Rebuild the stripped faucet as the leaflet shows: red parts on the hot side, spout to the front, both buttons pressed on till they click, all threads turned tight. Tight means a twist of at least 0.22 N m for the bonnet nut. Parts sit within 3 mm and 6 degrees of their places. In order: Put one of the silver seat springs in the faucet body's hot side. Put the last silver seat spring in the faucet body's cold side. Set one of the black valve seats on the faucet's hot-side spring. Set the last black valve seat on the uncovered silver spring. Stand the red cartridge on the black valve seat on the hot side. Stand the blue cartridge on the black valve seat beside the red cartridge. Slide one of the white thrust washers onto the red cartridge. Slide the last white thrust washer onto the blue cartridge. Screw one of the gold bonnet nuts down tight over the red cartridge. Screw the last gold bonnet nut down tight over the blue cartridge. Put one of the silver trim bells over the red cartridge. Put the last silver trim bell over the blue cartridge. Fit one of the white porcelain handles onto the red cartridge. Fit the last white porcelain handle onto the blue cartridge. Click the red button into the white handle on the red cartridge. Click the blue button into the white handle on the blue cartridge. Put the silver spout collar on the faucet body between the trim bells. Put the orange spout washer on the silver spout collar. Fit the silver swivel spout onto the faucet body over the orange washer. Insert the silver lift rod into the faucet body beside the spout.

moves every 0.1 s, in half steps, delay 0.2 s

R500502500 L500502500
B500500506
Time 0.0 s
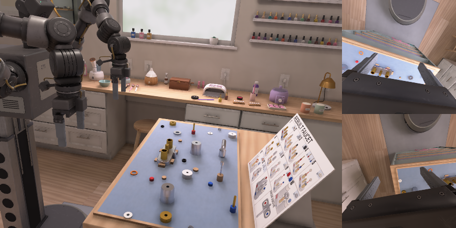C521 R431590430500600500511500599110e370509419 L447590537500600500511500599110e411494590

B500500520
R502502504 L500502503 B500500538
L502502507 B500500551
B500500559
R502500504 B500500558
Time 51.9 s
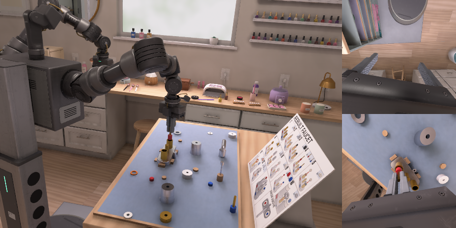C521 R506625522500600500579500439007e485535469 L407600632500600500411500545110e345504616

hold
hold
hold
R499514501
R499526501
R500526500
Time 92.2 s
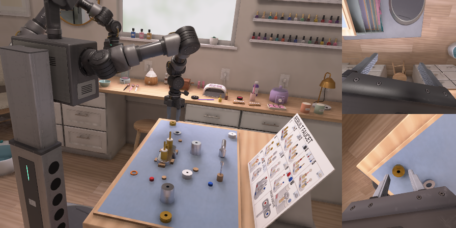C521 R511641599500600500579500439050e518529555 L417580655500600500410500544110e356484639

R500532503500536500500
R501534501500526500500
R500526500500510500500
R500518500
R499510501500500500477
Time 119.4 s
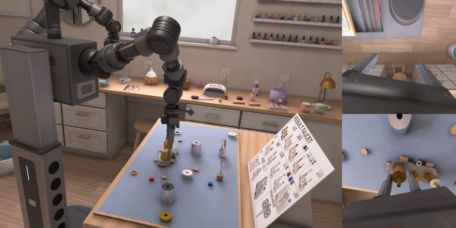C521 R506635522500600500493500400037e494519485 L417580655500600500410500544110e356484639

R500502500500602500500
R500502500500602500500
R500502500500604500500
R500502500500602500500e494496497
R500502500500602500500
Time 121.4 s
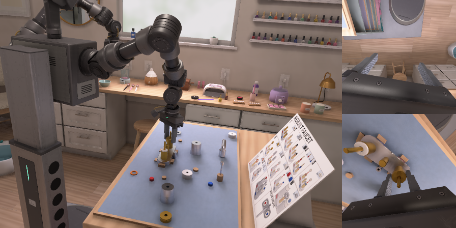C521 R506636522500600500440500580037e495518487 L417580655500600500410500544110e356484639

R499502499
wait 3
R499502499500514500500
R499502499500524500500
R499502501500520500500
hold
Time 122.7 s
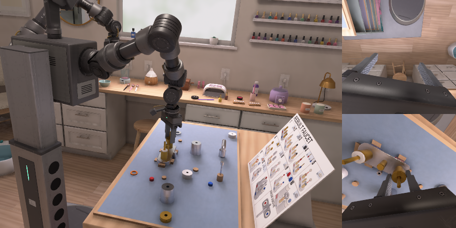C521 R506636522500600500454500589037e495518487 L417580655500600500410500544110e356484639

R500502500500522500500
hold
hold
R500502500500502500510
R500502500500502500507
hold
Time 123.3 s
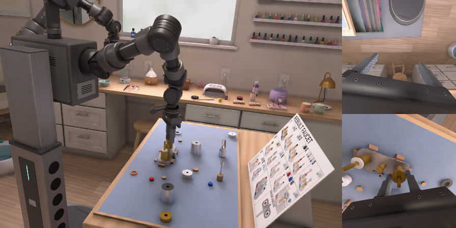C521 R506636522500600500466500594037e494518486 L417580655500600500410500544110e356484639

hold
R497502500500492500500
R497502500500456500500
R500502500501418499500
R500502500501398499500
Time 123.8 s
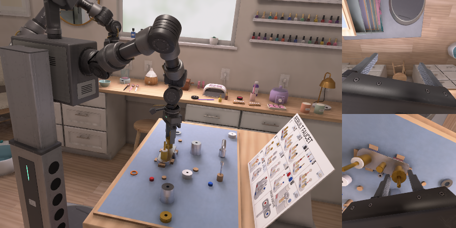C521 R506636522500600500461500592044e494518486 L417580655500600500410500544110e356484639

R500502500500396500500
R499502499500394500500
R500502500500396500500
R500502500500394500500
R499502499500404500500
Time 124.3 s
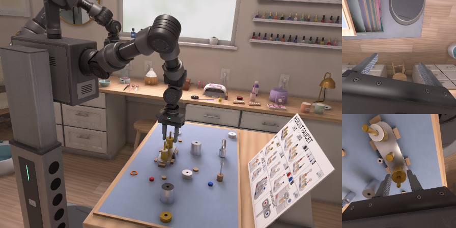C521 R506636522500600500402500522044e494518486 L417580655500600500410500544110e356484639

R499502499500440500500
R500502500499478499500
R500502500499496499500
R500502500500500500483
hold
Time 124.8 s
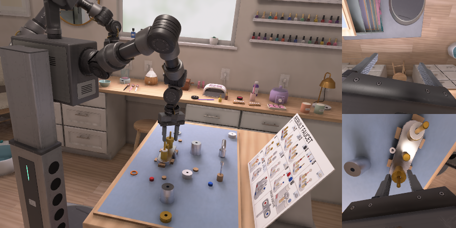C521 R506636522500600500406500466044e494518486 L417580655500600500410500544110e356484639

hold
hold
hold
hold
R499502501500508500500
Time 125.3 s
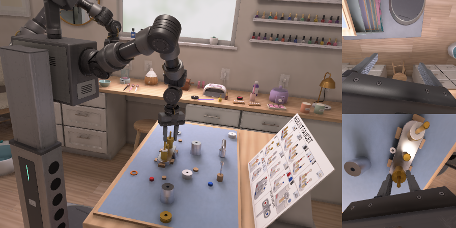C521 R506635522500600500406500466037e494518486 L417580655500600500410500544110e356484639

R499502501500544500500e494498495
R500504500500584500500
R499504499500604500500
R499502499500606500500
R499502499500586500500
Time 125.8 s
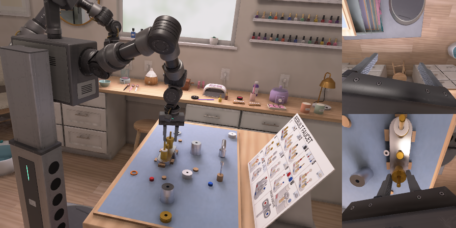C521 R506636522500600500401500517038e494519486 L417580655500600500410500544110e356484639

R499502499500568500500
R497502500500556500500
R497502500500550500500
R499502501500532500500
hold
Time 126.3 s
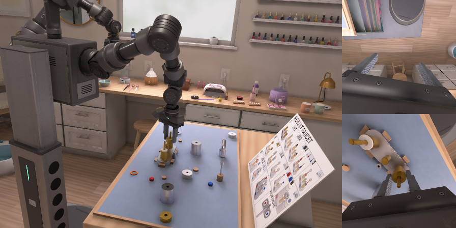C521 R506636522500600500430500571038e494518486 L417580655500600500410500544110e356484639

R497502500500504500500
hold
hold
R497502500500508500500
R497502500500514500500
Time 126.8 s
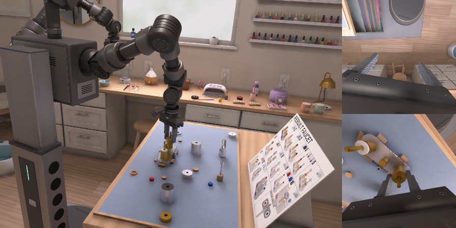C521 R506636522500600500434500575037e494518486 L417580655500600500410500544110e356484639

R499502501500512500500
hold
hold
R499502501501514501500
R499502501501524501500
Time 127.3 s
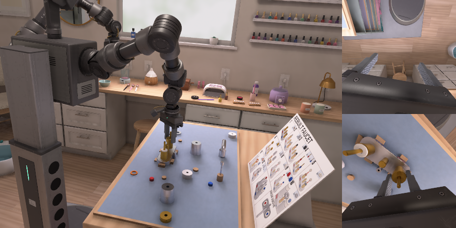C521 R506636522500600500439501580037e495518486 L417580655500600500410500544110e356484639

R499502499500518500500
hold
hold
R499502501500502500510
R499502501500502500509
hold
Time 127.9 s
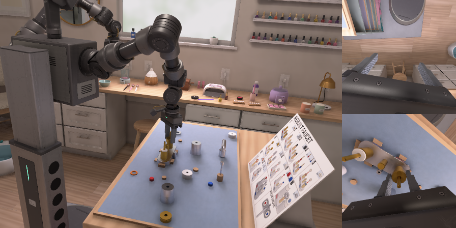C521 R506636522500600500448500586037e494518486 L417580655500600500410500544110e356484639

hold
R500498500
R500480497
R500458494500498500500
R497434483500486500500
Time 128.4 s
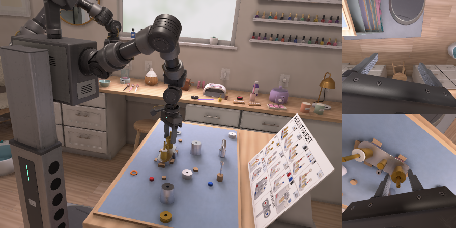C521 R506635522500600500449500586046e493516486 L417580655500600500410500544110e356484639

R496422466500474500500e420432478
R498440435500460500500
R498468408500450500500
R497496394500446500500
R500514391500444500503
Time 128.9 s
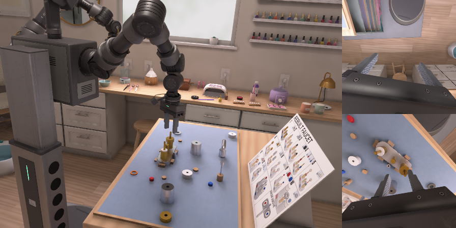C521 R505618512500600500430500571046e475504479 L417580655500600500410500544110e356484639

R500520391499444501500
R496518393499444501500
R496516393499444499500
R497518391499444499500
R497518391499444499500
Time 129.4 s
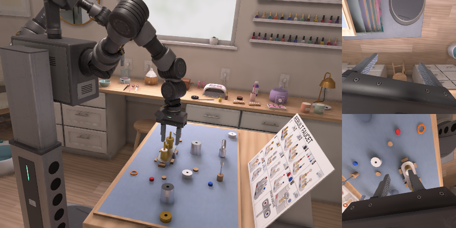C521 R505621483500600501404499528049e464506470 L417580655500600500410500544110e356484639

R497520391500442500500
R497520391500442500500
R499518392499444499500
R499516392499446499500
R497518394499444499500
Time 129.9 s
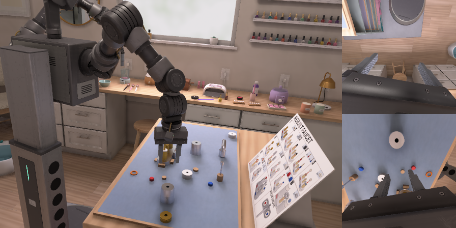C521 R504626450500600501405500470049e462512466 L417580655500600500410500544110e356484639

R497522391499444499500
R499524392499444499500
R499536401499446499500
R497548415499452499500
R498552446497470500500
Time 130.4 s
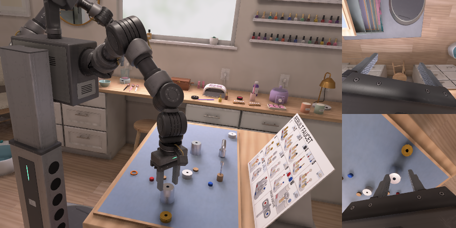C521 R504632421500600501431501427049e468524462 L417580655500600500410500544110e356484639

R499546477
R501530496
hold
R499502501
hold
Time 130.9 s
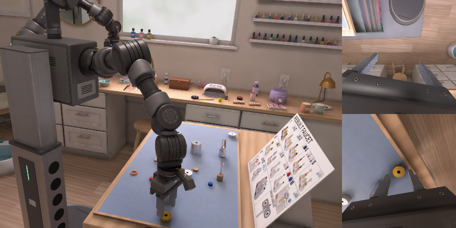C521 R504641414500600500442500419049e470535460 L417580655500600500410500544110e356484639

hold
hold
hold
R499504499
hold
hold
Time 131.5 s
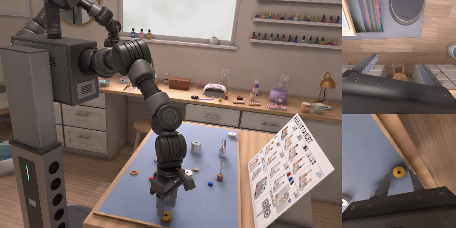C521 R503641414500600499442500419049e470535460 L417580655500600500410500544110e356484639

hold
R500518500500498500500e491512492
R500534500500494500500e492528488
R501534499e494524492
R501526499e497516494
R500516500e496508496
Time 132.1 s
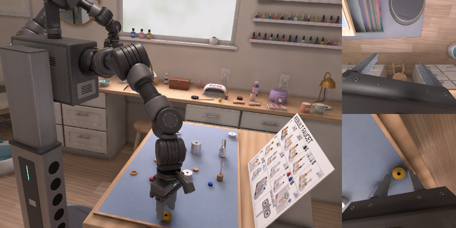C521 R503646414500600500444500417049e469540458 L417580655500600500410500544110e356484639

R499508501e497502497
R499504501
hold
hold
R500502500500500500478
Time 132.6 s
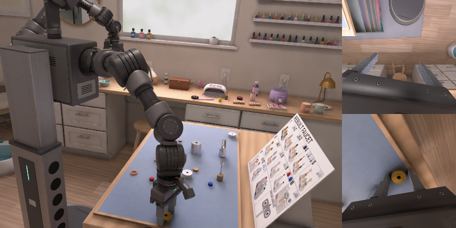C521 R503648414500600500444500417049e468542457 L417580655500600500410500544110e356484639

R500502500
hold
hold
hold
hold
hold
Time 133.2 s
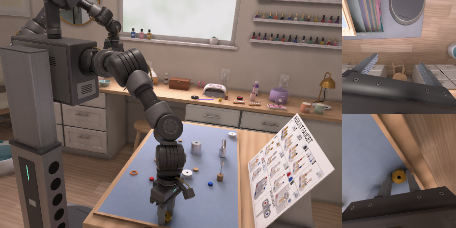C521 R503648414500600500444500417036e468542457 L417580655500600500410500544110e356484639

hold
R499480501
R499454507500496500500
R497432527500480500500
R496424554501462499500
R495436579503450500500
R491454598501444501500
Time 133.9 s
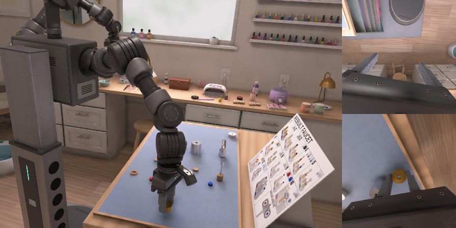C521 R503635420500600499456499410036e466528460 L417580655500600500410500544110e356484639

R491468606501442501500
R493474608503442500500
R494478609503442500500
R492478612501440501500e502440545
R490476611501440501500e503442549
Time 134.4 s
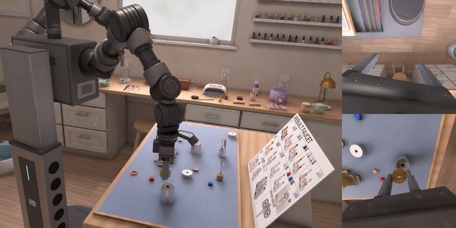C521 R501626448500600499508499400036e467507471 L417580655500600500410500544110e356484639

R491476609501440499500e520438567
R491478609501442499500e524442571
R492478612501442501500e514450565
R491480609501444501500e505458556
R491484598503448500500e505466551
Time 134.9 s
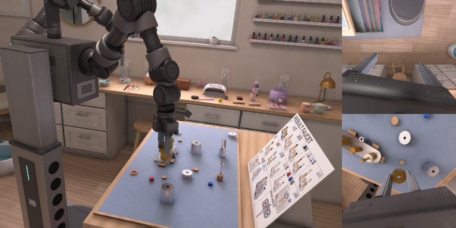C521 R499619477500600499559499420036e471493487 L417580655500600500410500544110e356484639

R493498572503464500500e510482534
R497512544501484501500e510496515
R499514521
hold
R499502499501500499500
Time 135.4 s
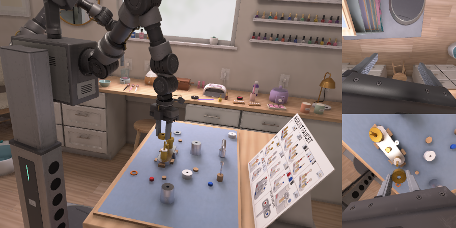C521 R498618494499600500579500439036e475491494 L417580655500600500410500544110e356484639

hold
hold
R500502500
hold
R503504500
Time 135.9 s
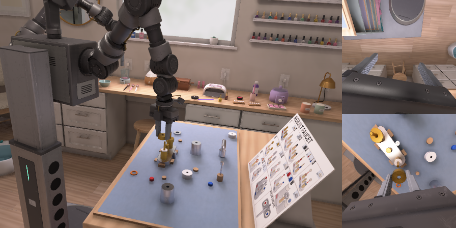C521 R498618494500600501579500439036e475491493 L417580655500600500410500544110e356484639

hold
hold
hold
R505514507
R509526514
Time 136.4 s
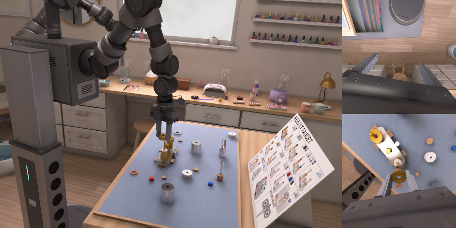C521 R498619494500600501579500439036e475491493 L417580655500600500410500544110e356484639

R512530514
R509528511
R505522507
R500516503
R499514501
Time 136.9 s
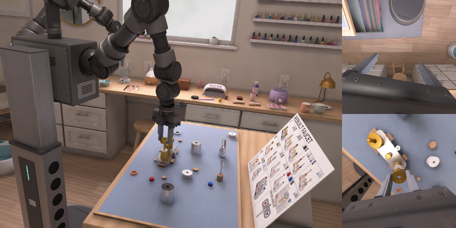C521 R500626497500600501579500439036e481497493 L418580655500600500410500544110e356484639

R499518501
R500532500
R500542500
R500536500
R500524500
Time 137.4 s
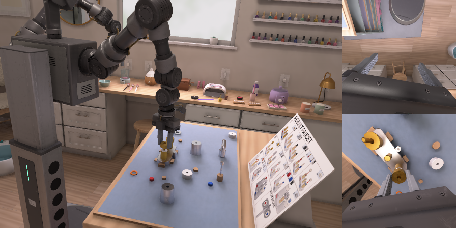C521 R500632497500600501579500439036e486503491 L417580655500600500410500544110e356484639

hold
hold
R500504500499500499500
hold
hold
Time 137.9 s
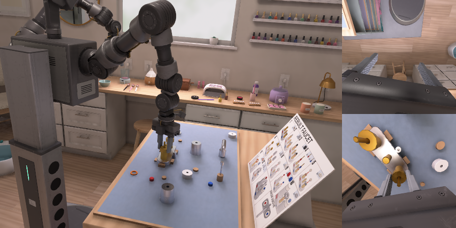C521 R500635497500600500579500439036e488505490 L417580655500600500410500544110e356484639

R500504500499544499500
R500504500500588500500
R500504500500604500500
R500504500500606500500
R500504500500608500500
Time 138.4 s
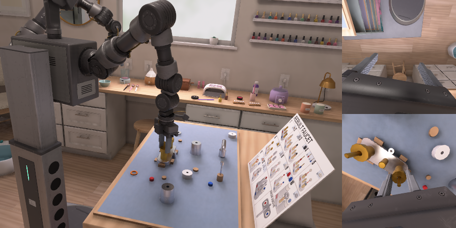C521 R500635497500600500539500408036e488505490 L417580655500600500410500544110e356484639

R500504503499608501500
R500504503499608501500
R500504503500606500500
R500504503500606500500
R500504503500608500500
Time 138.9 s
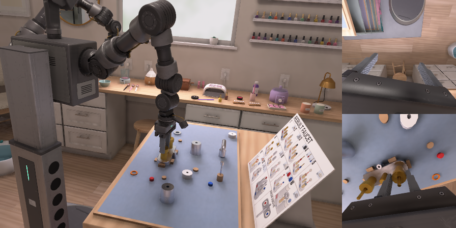C521 R500635497500600500444500417036e487505489 L417580655500600500410500544110e356484639

R500504503500608500500
R500504503500608500500
R500504503500606500500
R502504504500606500500
R502504504500606500500
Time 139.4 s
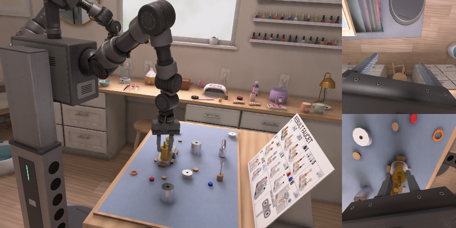C521 R500635497500600500400500502036e487505489 L417580655500600500410500544110e356484639

R502504504500608500500
R503504503500608500500
R503504503500606500500
R503504503500606500500
R503504503501608499500
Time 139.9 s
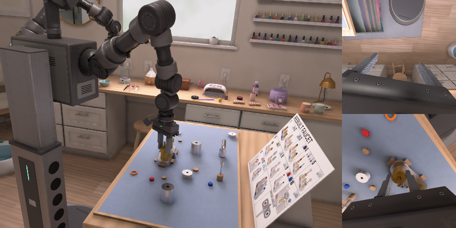C521 R500635497500600499455500589036e487505489 L417580655500600500410500544110e356484639

R503504503501606499500
R503504503500598500500
R504504501500564500500
R504504501501524499500
hold
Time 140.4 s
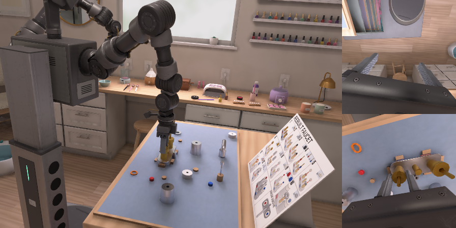C521 R500635497500600500529500596036e487506489 L417580655500600500410500544110e356484639

hold
R500502500500500500500
hold
hold
hold
R500504500500500500510
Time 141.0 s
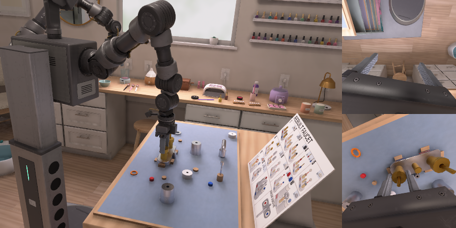C521 R500635497500600500531500595036e487505489 L417580655500600500410500544110e356484639

R500504500500500500507
hold
hold
R500502500500498500500
R501502501500464500500
R501502501501420499500
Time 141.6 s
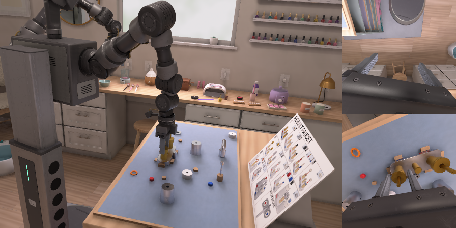C521 R500635497500600500530500595043e487506489 L417580655500600500410500544110e356484639

R501504501501396499500
R500502500500392500500
R500502500500390500500
R500502500500390500500
R499502499500390500500
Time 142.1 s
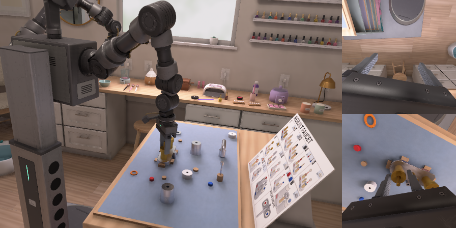C521 R500635497500600500436500577043e488506489 L417580655500600500410500544110e356484639

R499502499500392500500
R500502500500390500500
R500502500500388500500
R500502500500392500500
R499502501500392500500
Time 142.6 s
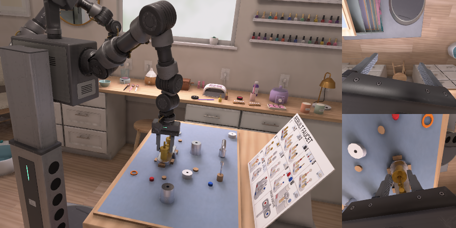C521 R500635497500600500401500485043e488506490 L417580655500600500410500544110e356484639

R499502501501390499500
R499502499501390499500
R499502499500388500500
R500502500500390500500
R500502500500390500500
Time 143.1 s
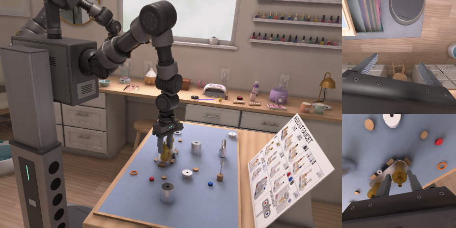C521 R500635497500600500462500407043e488505490 L417580655500600500410500544110e356484639

R500502500501390499500
R499502501501390499500
R500502500500392500500
R500502500500390500500
R500502500500390500500
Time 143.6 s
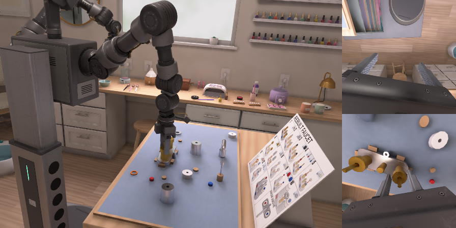C521 R500635497500600500551500414043e489505491 L417580655500600500410500544110e356484639

R499502499500390500500
R499502499500392500500
R499502499500390500500
R500502500500390500500
R499502501500390500500
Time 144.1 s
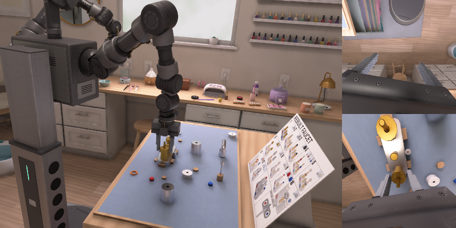C521 R500635497500600500600500499043e489505492 L417580655500600500410500544110e356484639

R499502501500394500500
R500502500500426500500
R500502500500470500500
hold
R500502500500500500484
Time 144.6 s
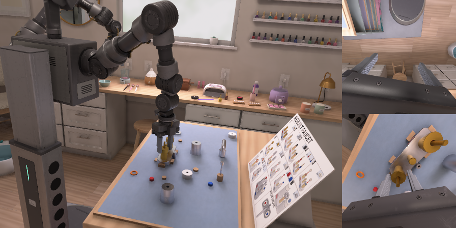C521 R500635497500600499574500567043e490505492 L417580655500600500410500544110e356484639

hold
hold
hold
R501502501501504499500
R501502501501538499500
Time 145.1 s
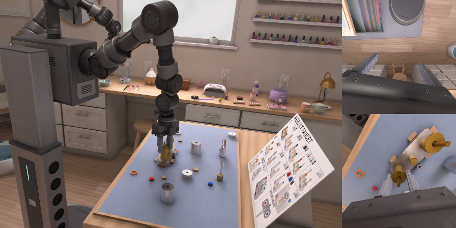C521 R500635497500600499574501567037e490505492 L417580655500600500410500544110e356484639

R501502501501580499500
R501502501501604499500
R501502501500610500500
R501502501500610500500
R501502501501610499500
